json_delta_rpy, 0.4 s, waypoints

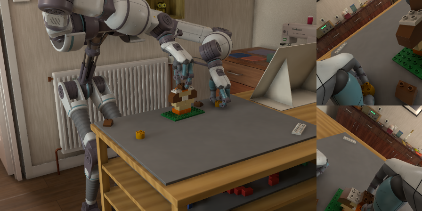R 647 57 144, 1 0 -100, 100 -3 1, 16, tips 21 33 153, 23 83 155, 9 56 79. L 668 247 12, -1 0 -100, -98 20 1, 14, tips 24 -34 133, 26 -83 135, 9 -54 93. Base. Camera 1788 -888 546, -77 55 -32, 59 81 -2

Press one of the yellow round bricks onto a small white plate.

{"right": {"position": {"x": 1.2, "y": -3.5, "z": 21.1}, "grip": 0.19, "thumb": {"thumb_x": -0.1, "thumb_y": -4.4, "thumb_z": 0.1}, "index": {"index_x": -1.0, "index_y": 4.2, "index_z": 0.0}, "middle": {"middle_x": 0.0, "middle_y": 0.1, "middle_z": 0.0}}, "left": {"position": {"x": 0.2, "y": -0.1, "z": 2.6}, "grip": 0.00, "thumb": {"thumb_x": 1.2, "thumb_y": -14.3, "thumb_z": -5.1}, "index": {"index_x": 2.3, "index_y": 14.3, "index_z": -5.9}, "middle": {"middle_x": 0.0, "middle_y": -0.1, "middle_z": -7.1}}}
